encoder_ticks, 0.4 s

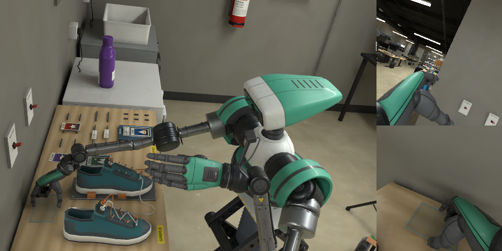R joints 74 10 -29 22 38 -46 18, 767 -220 21, 8 32 -94, 97 -24 0, 48, tips 15 3 125, 15 89 125, 7 43 74, -10 40 66, -21 39 59. L joints 54 43 2 127 55 -70 79, 496 192 510, 54 -80 -28, -82 -42 -39, 96, tips 15 12 123, 21 -106 124, 4 -106 125, -13 -107 122, -28 -104 102. Torso joints 255. Base. Camera 782 865 1062, -37 -77 -53, -93 35 15
2885,2167,1721,2303,2485,1526,2251,48,15,3,125,15,89,125,7,43,74,-10,40,66,-21,39,59,2668,2538,2072,3491,2670,1252,2945,96,15,12,123,21,-106,124,4,-106,125,-13,-107,122,-28,-104,102,255,0,0,2048

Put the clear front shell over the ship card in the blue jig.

2895,2158,1724,2272,2490,1541,2236,48,15,4,125,15,89,125,7,43,74,-10,40,66,-20,39,59,2668,2538,2072,3491,2670,1252,2945,96,15,12,123,21,-106,124,4,-106,125,-13,-107,122,-28,-104,102,255,0,0,2048
